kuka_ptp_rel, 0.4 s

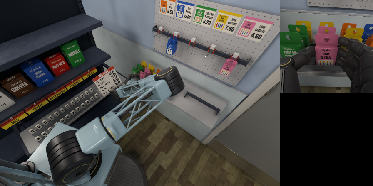R joints 34 83 51 121 4 -102 41, 787 2 48, 92 -38 -14, -38 -93 0, 52, tips 0 -38 175, 30 36 178, 0 37 178, -30 37 178. Torso joints 543. Base. Camera 44 -285 835, 57 24 -78, 35 -94 -4

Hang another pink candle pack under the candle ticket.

PTP_REL {A1 1.93, A2 -4.58, A3 3.72, A4 3.65, A5 3.61, A6 0.47, A7 -1.55}
GRIP(36.8)
SET_thumb({thumb_x 0.0, thumb_y -1.2, thumb_z 0.3})
